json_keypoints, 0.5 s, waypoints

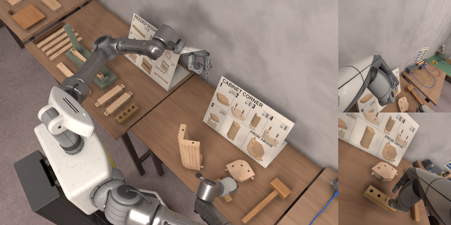R 506 -273 76, 0 0 -100, 99 -11 0, 10, tips 15 32 134, 17 69 135, 7 47 80, -11 44 71. L 627 47 519, -19 -74 -64, -97 25 0, 0, tips 22 -47 87, 19 -51 134, 7 -47 80, -11 -43 72. Camera 145 -606 1572, 21 48 -85, 83 -55 -10
{"right": {"points": [505.1, -272.9, 195.9, 490.7, -271.3, 75.8, 520.6, -274.6, 76.0], "thumb": [15.4, 31.5, 134.4], "index": [16.8, 68.6, 135.1], "middle": [6.5, 47.0, 80.1], "ring": [-10.6, 43.6, 71.2]}, "left": {"points": [650.4, 135.9, 596.4, 617.5, 49.4, 519.3, 636.9, 44.4, 519.3], "thumb": [22.5, -47.5, 86.7], "index": [18.8, -51.1, 134.3], "middle": [7.1, -47.0, 79.9], "ring": [-10.5, -43.3, 71.8]}}

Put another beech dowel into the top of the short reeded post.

{"right": {"points": [502.1, -271.9, 163.5, 487.5, -270.5, 43.5, 517.6, -273.8, 43.6], "thumb": [15.6, 31.5, 134.0], "index": [16.6, 69.3, 135.2], "middle": [6.4, 46.8, 80.0], "ring": [-10.6, 43.6, 71.5]}, "left": {"points": [650.1, 135.9, 596.5, 617.3, 49.4, 519.3, 636.7, 44.4, 519.3], "thumb": [22.4, -47.6, 87.6], "index": [18.5, -52.0, 134.9], "middle": [7.1, -47.0, 79.8], "ring": [-10.5, -43.3, 71.7]}}
